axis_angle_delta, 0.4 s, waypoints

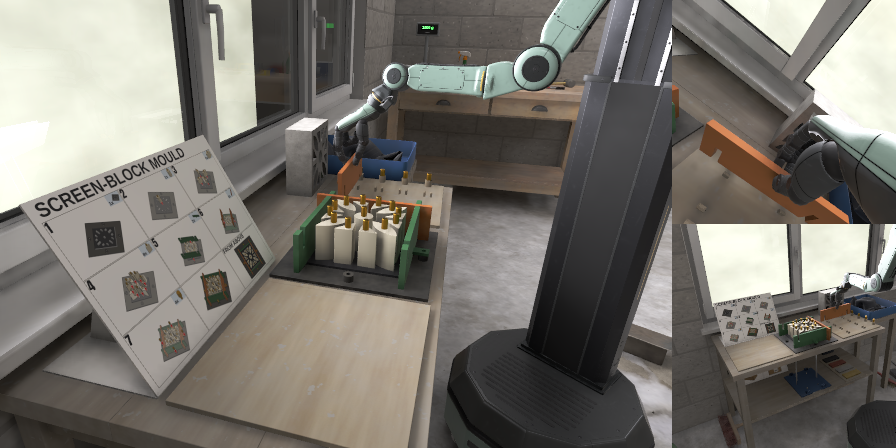R 368 -540 121, -2 2 -100, 59 -80 -3, 6, tips 19 44 148, 31 70 150, 8 70 149, -13 49 72. Base. Camera 1216 416 466, -59 -71 -40, -77 63 2

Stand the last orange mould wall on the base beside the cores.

position: 0.0 0.0 6.3; rotation: 0.93 0.36 0.04 0.1; gripper: 0.0; thumb: 0.2 2.2 -0.8; index: -0.2 -1.0 -0.4; middle: -0.1 -1.1 -0.5; ring: 0.0 0.1 -0.4
base: 0.0 0.0 0.0
